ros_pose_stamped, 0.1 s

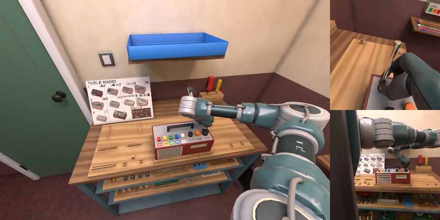R 436 -460 161, 37 -22 -90, -53 -85 -1, 5, tips 15 33 125, 17 61 126, 7 45 63, -10 43 56, -22 42 51. Base. Head -31 40. Camera 127 -49 637, 66 -39 -64, -51 -86 0
pose: {position: {x: 0.4364, y: -0.4602, z: 0.1615}, orientation: {x: 0.938, y: -0.270, z: 0.211, w: 0.057}}
gripper: {position: 0.0046}
thumb: {thumb_x: 0.0153, thumb_y: 0.0335, thumb_z: 0.1247}
index: {index_x: 0.0170, index_y: 0.0610, index_z: 0.1263}
middle: {middle_x: 0.0067, middle_y: 0.0451, middle_z: 0.0630}
ring: {ring_x: -0.0100, ring_y: 0.0430, ring_z: 0.0560}
little: {little_x: -0.0217, little_y: 0.0415, little_z: 0.0512}
base: {forward: 0.0000, left: 0.0000, turn_left: 0.000}
head: {pan: -0.533, tilt: 0.694}

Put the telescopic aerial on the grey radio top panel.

pose: {position: {x: 0.4343, y: -0.4619, z: 0.1616}, orientation: {x: 0.967, y: -0.140, z: 0.211, w: 0.031}}
gripper: {position: 0.0060}
thumb: {thumb_x: 0.0154, thumb_y: 0.0332, thumb_z: 0.1245}
index: {index_x: 0.0170, index_y: 0.0630, index_z: 0.1252}
middle: {middle_x: 0.0066, middle_y: 0.0452, middle_z: 0.0630}
ring: {ring_x: -0.0102, ring_y: 0.0432, ring_z: 0.0558}
little: {little_x: -0.0210, little_y: 0.0407, little_z: 0.0518}
